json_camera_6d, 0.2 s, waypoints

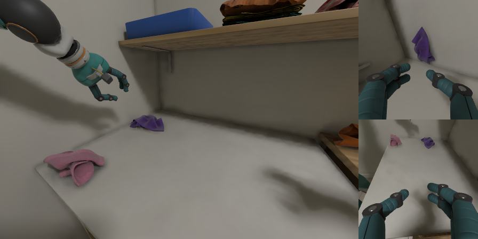R 352 36 147, -65 34 68, 52 -46 73, 36, tips 0 -27 145, 12 25 146, -12 26 146. L -218 -97 427, 17 32 93, -58 80 -17, 30, tips 0 24 145, 12 -23 147, -12 -23 146. Base. Head 26 24. Camera 1073, 0 -91 -41
{"right": {"position": [0.352, 0.036, 0.147], "rotation": [-0.556, -0.822, -0.122, 0.515, -0.456, 0.726], "gripper": 0.036, "thumb": [0.000, -0.027, 0.145], "index": [0.012, 0.025, 0.146], "middle": [-0.012, 0.026, 0.146]}, "left": {"position": [-0.218, -0.097, 0.427], "rotation": [0.796, 0.512, -0.321, -0.581, 0.796, -0.172], "gripper": 0.030, "thumb": [0.000, 0.024, 0.145], "index": [0.012, -0.023, 0.147], "middle": [-0.012, -0.023, 0.146]}, "base": [0.000, 0.000, 0.000], "head": [0.450, 0.421]}

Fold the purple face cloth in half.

{"right": {"position": [0.352, 0.035, 0.147], "rotation": [-0.556, -0.822, -0.122, 0.515, -0.456, 0.726], "gripper": 0.036, "thumb": [0.000, -0.027, 0.145], "index": [0.012, 0.025, 0.146], "middle": [-0.012, 0.026, 0.146]}, "left": {"position": [-0.223, -0.066, 0.453], "rotation": [0.911, 0.325, -0.255, -0.385, 0.890, -0.245], "gripper": 0.030, "thumb": [0.000, 0.024, 0.145], "index": [0.012, -0.023, 0.147], "middle": [-0.012, -0.023, 0.146]}, "base": [0.000, 0.000, 0.000], "head": [0.450, 0.421]}
